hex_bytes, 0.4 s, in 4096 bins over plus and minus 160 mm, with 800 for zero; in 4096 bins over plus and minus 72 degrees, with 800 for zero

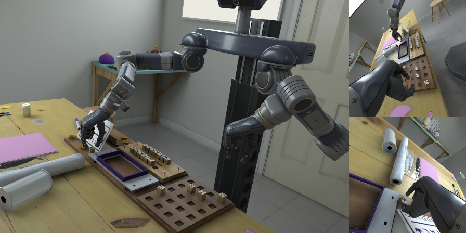R -259 474 1002, 0 100 0, -87 0 -49, 12, tips 15 28 124, 15 66 125, 7 43 74, -10 40 66, -22 39 59. L 207 345 737, 0 100 0, 87 0 -50, 13, tips 15 -27 124, 15 -67 126, 7 -44 74, -10 -40 66, -21 -39 59. Base. Camera 530, 3 32 95, 99 -10 0

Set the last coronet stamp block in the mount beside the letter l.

7FD80388D800800800F4B7FF83C8008027B2803800800800800800800800800800800800800800800800DC4800800800800800800800800800800800800800800800800800800
